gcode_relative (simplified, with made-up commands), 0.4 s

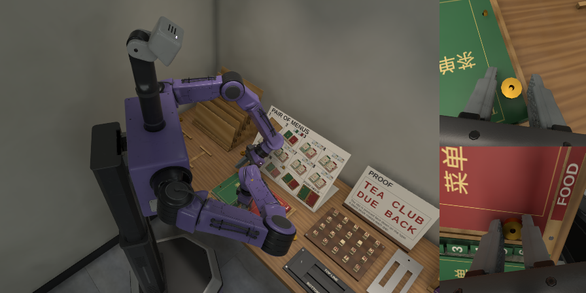R 357 -70 54, 0 0 -100, -70 -71 0, 24. L 387 131 59, -71 -2 -71, -3 100 0, 38. Base. Camera 67 -757 1177, 17 68 -72, 97 -24 0

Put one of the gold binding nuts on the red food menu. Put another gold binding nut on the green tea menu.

T1 G91 G1 X0.0 Y0.0 Z0.0 A0.0 B0.0 C0.0 S15.8
T2 G91 G1 X12.1 Y-0.3 Z92.3 A-2.8 B4.4 C-10.2 S38.5
